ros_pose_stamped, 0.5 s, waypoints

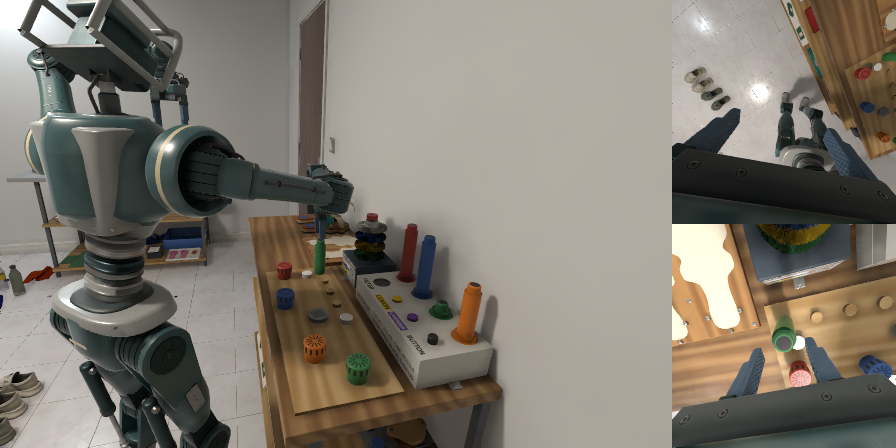R 556 -225 163, 5 -5 -100, -73 -68 0, 54. L 353 221 504, 0 0 -100, 0 -100 0, 110. Base. Camera -439 -755 583, 86 40 -32, 44 -90 5
right_pose: {position: {x: 0.5560, y: -0.2248, z: 0.1634}, orientation: {x: 0.916, y: -0.400, z: 0.035, w: 0.013}}
right_gripper: {position: 0.0539}
left_pose: {position: {x: 0.3533, y: 0.2210, z: 0.5037}, orientation: {x: 1.000, y: 0.000, z: 0.000, w: 0.000}}
left_gripper: {position: 0.1100}
base: {forward: 0.0000, left: 0.0000, turn_left: 0.000}

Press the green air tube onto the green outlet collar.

right_pose: {position: {x: 0.5566, y: -0.2255, z: 0.1393}, orientation: {x: 0.916, y: -0.399, z: 0.034, w: 0.013}}
left_pose: {position: {x: 0.3530, y: 0.2207, z: 0.5038}, orientation: {x: 1.000, y: 0.000, z: 0.000, w: 0.000}}
